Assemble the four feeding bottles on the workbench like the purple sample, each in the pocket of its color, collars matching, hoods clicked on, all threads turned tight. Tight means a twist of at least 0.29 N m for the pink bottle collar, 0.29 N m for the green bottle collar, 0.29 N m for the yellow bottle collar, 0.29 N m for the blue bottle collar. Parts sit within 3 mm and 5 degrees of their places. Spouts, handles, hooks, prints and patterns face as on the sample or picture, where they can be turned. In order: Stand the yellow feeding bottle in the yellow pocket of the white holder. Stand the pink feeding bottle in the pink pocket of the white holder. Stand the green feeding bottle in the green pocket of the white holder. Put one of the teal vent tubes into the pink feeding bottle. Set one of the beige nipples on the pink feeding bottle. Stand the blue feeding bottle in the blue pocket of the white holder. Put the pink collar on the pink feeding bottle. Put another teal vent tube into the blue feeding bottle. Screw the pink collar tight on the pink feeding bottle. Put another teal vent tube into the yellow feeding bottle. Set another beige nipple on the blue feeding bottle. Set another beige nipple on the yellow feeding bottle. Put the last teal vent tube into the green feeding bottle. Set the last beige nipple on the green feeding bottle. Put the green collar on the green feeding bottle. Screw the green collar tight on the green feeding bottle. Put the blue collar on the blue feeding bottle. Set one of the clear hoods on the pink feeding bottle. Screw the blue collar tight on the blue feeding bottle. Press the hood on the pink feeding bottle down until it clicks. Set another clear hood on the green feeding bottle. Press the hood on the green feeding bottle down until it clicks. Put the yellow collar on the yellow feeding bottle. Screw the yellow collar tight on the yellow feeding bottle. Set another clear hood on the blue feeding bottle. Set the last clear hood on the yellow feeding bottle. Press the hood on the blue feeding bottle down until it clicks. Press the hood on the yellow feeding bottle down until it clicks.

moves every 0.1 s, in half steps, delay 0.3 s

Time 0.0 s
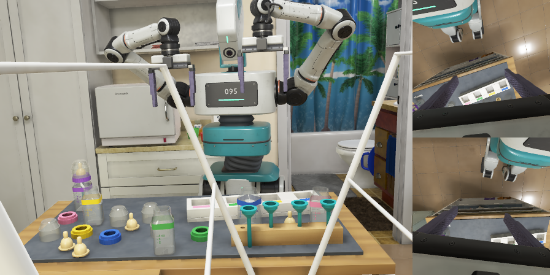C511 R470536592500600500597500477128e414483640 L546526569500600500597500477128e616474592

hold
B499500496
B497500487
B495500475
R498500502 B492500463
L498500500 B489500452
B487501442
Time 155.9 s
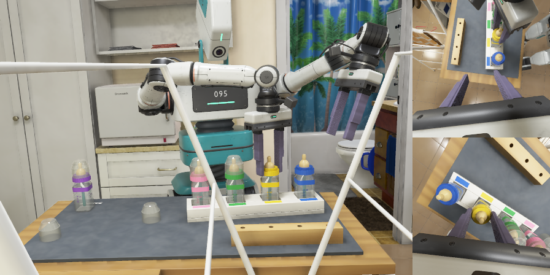C511 R541579514500600500406500466051e469507536 L584552500467594493479500598070e612500579

R500500500500614500500
R500500500502614500500
R500500500502614500500
R500500500500606502500
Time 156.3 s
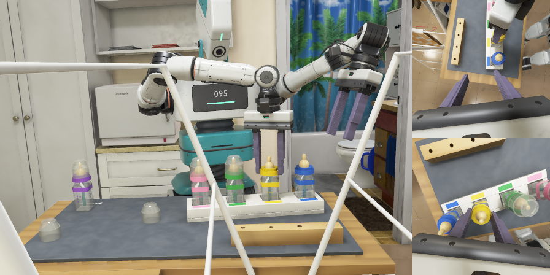C511 R541579514500600500414500551051e470502538 L584552500467594493479500598070e612500579

R500500502500592502500
R500500500500554500500
R500500500502518500500
hold
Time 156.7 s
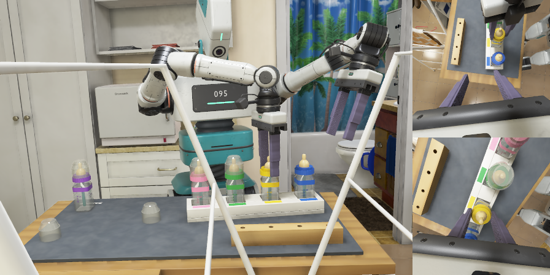C511 R541579514500600500489500599051e472498540 L584552500467594493479500598070e612500579

hold
R500500502500500500512
R500500502500492500500
R500500502500460500500
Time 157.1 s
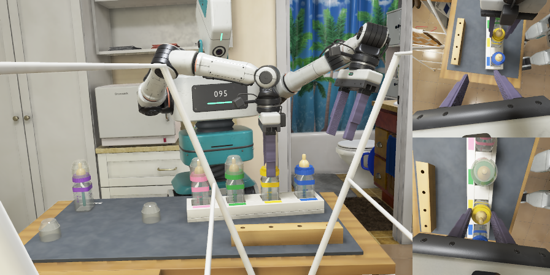C511 R541579514500600500505500600051e472498540 L584552500467594493479500598070e612500579

R500500500500424500500
R500500500500400500500
R498500498500390500500
R498500500500386500500
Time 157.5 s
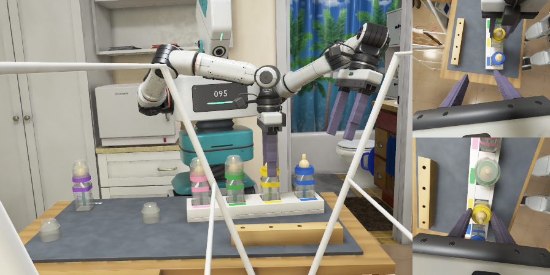C511 R541579514500600500484500599063e471499539 L584552500467594493479500598070e612500579

R500498500500384500500
R500500500500384500500e497512494
R500500500500386500500
R500500500500386500500
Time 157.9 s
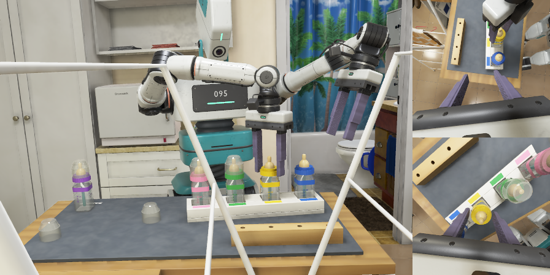C511 R541579514500600500422500563063e470503538 L584552500467594493479500598070e612500579

R500500500500384498500
R500500500502384500500
R500500498500384500500
R500500500500384500500
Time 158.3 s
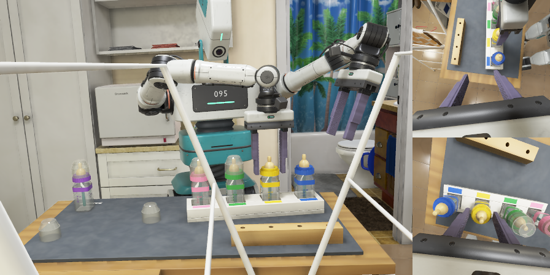C511 R541579514500600500402500481063e469506536 L584552500467594493479500598070e612500579

R500500500500384500500
R500500500500386500500
R500502500500386500500
R500500500500384498500
